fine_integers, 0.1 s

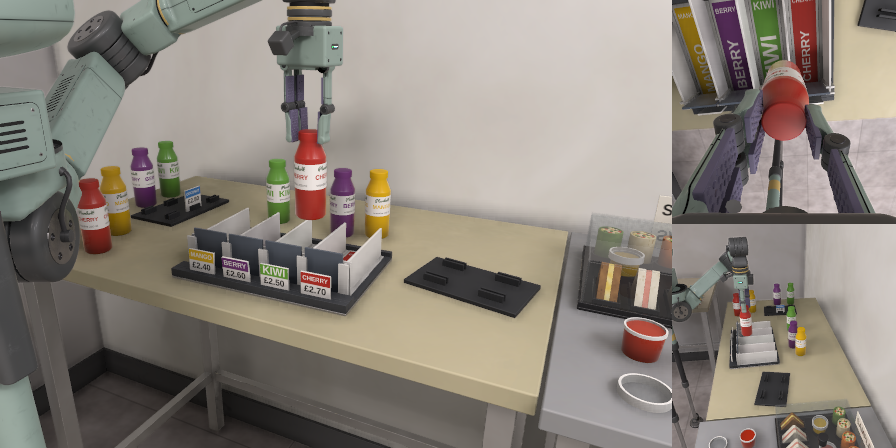R 570 -212 1103, 0 1 -100, -7 -100 -1, 34. Base. Camera -127 -595 1241, 85 41 -34, 44 -90 1
56972,-21169,110313,-31334,1154,-62,3414,0,0,0

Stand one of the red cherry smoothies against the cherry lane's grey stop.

55652,-24784,107213,-31438,-352,-73,2853,4,-2,1
